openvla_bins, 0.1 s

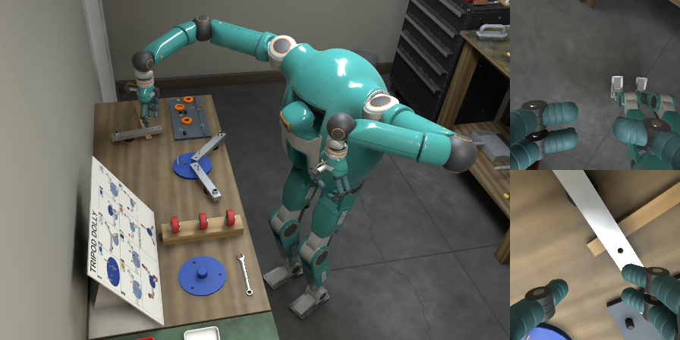R -391 -192 1836, -4 76 65, 17 -63 75, 46, tips 0 -32 145, 12 31 146, -12 31 146. L 208 65 1422, -5 75 66, -61 -54 57, 26, tips 0 23 129, 12 -21 131, -12 -21 131. Base. Camera 1187, 5 -75 -66

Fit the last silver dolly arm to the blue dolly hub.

114 128 132 129 105 109 92 128 128 128 128 128 128 128 128 128 128 128 128 128 128 128 52 128 128 128 128 128 128 128 128 128 128 128 128
